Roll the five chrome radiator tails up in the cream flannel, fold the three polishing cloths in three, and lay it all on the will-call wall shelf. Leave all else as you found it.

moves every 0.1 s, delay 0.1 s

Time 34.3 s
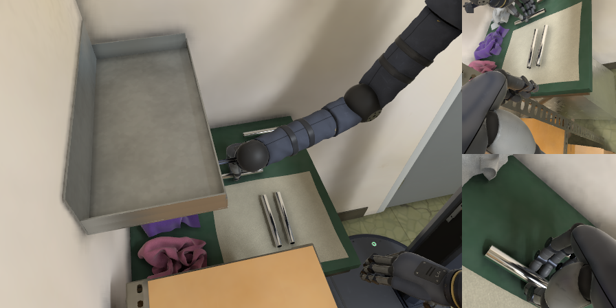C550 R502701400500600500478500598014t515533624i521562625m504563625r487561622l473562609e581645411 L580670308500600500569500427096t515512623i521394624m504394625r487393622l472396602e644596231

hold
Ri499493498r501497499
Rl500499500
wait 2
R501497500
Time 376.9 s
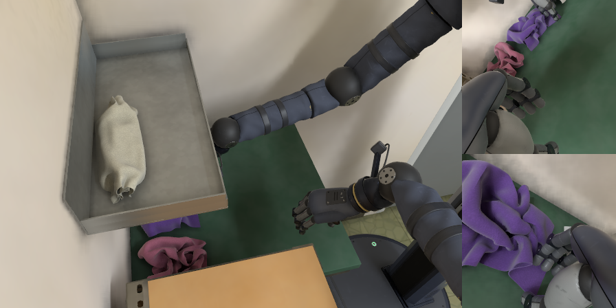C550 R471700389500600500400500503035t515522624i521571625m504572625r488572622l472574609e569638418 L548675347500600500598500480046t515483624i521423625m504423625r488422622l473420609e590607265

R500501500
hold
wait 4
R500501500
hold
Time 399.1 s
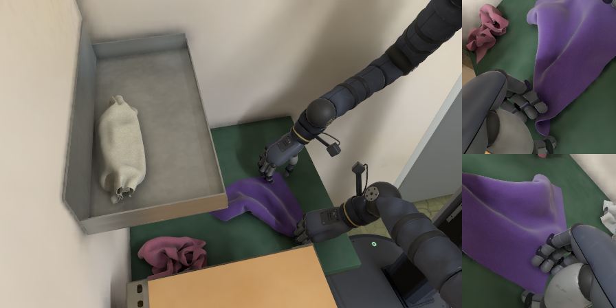C550 R533701397500600500407500462032t515524624i521570625m504570625r488571622l472573610e618644456 L551701351500600500600500498031t515476624i521431625m504430625r488429621l472427609e597625277

R500501500 L501504499
Li500498501
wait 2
R499501500t500502500r500494500l500494500 Lt500499500i501500500r500506500l500506500
Rt501508498i500497499m500498499 L500504499t501491498i500504499m500502499
R499501499t500504500i500496500m500496500r500497500l500497500 Lt500496500i500503500m500504500r500504500l500504500
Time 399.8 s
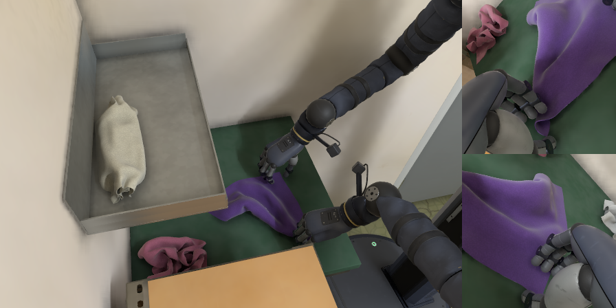C550 R533702397500600500407500462031t515524624i521570625m504570625r488570622l472572610e618644456 L551701351500600500600500498031t515476624i521431625m504430625r488431622l472429610e597626277

R498501499 L500504499t500501500i500499500m500499500r500502500l500502500
Rt499501501i500497501m500496501r500498500l500498500 Lt501491498i500505499m500503500
R499501500t499500500i500501500m500501500r500496500l500497500 L501504499t502476492i500512497m500506498r500502500l501502500
R499502500t501514496i500493498m500496499r500495500l500496500 Lt504468487i499517495m500509497
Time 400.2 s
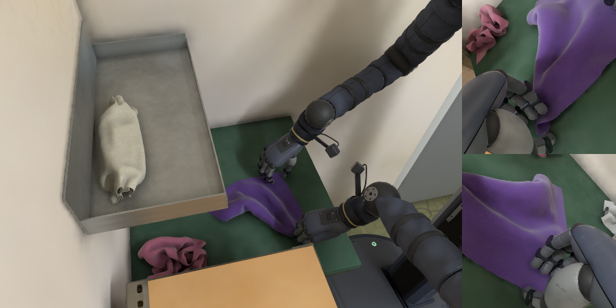C550 R533702397500600500407500462024t515528624i521566625m504567625r488566622l472568610e618645456 L551702351500600500600500498024t515472623i521433624m504432625r488435622l472433610e597625277

Rt503526490i499486495m500492497l500496500 L501504500i499515495m500508497r500503500l500503500
R499502499t504533485i499482494m500490497r500498500 Lt502486493i499512496m500508498r500503500l500503500
Rt503524489 L500504500r500503500l500503500
R498501500t502515493m500496499r500498500l500499500 Lt502485493i500513496m501508498r500503500l500503500
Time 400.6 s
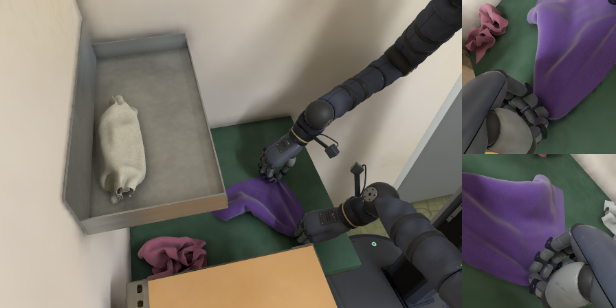C550 R532702397500600500407500462000t517547618i520558623m504560623r488561622l472563610e618645455 L550702351500600500600500498000t516454618i521440623m504437624r488438622l472436610e597626277

R497502500t502514494i500488496m500497500r500498500l500498500 Lt502484493i500514496
R497503500t502514493i500486495m500496499r500497500l500497500 L499504500m501508497r500502500l500502500
R497503500t502515492m501495499r500497500 Lt502482492i499515495m500509497r500502500l500502500
Rt502515492i499486495m501495498r500497500l500497500 Lt502482491m500509497r500502500l500502500
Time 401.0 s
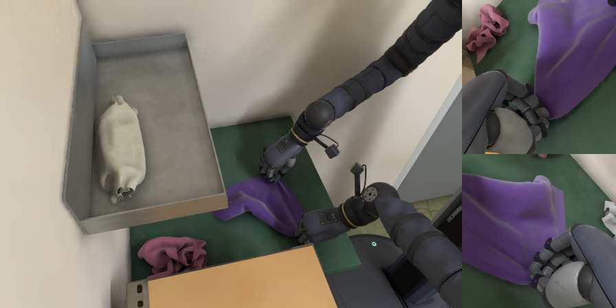C550 R532702396500600500407500462000t517551618i521557623m504557623r488559622l472561610e617645455 L550702350500600500600500498000t517454619i521441624m504439624r488441622l472439610e597625277

R498502500m500496499r500497500 L500505500t502481490i499515494r500502500l500502500
Rl500498500 Li499516494m501509497r500502500l500502500
Rt503514493i498487495m500496499 L500504499
Rr500499500l500498500 Lt503480490
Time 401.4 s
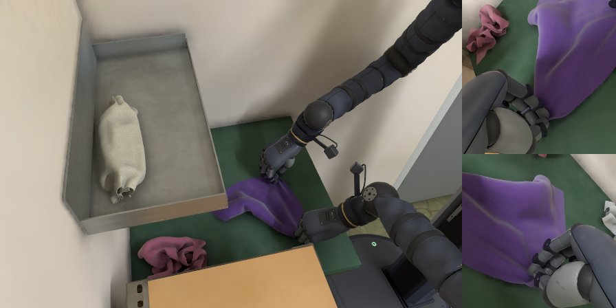C550 R532702396500600500407500462000t515553617i522555623m504554622r488555622l472558610e617645455 L550702351500600500600500498000t516454620i521441624m504440624r488444622l472442610e597625277

Rm501496499r500499500 Li500517494r500501500l500501500
Rt504515492i498486495m501495499r500498500l501498499 Lm500509497
Lt503479489i499517493r500501500l500501500
Rt504516491m500495498 Lt502478489i498518493m500509496r500502500l500501500
